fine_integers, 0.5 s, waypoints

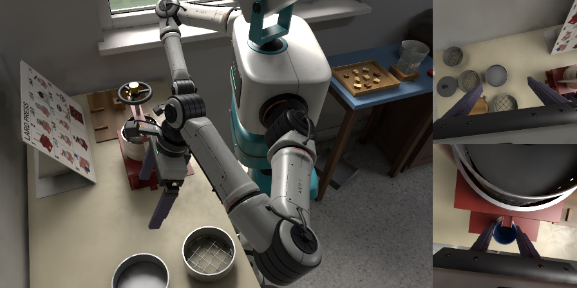R 318 -110 30, 13 4 -99, 27 -96 0, 57. L 369 309 312, 34 7 -94, 21 -98 0, 128. Base. Camera 284 798 997, -8 -69 -72, -100 8 4
31845,-11040,2977,-30864,-4253,-2139,5692,36905,30872,31199,-30431,-3213,-5387,12800,0,0,0

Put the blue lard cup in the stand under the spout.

32334,-10897,2522,-30844,-4255,-2177,7392,36882,30874,31187,-30432,-3209,-5386,12800,-4,3,-1
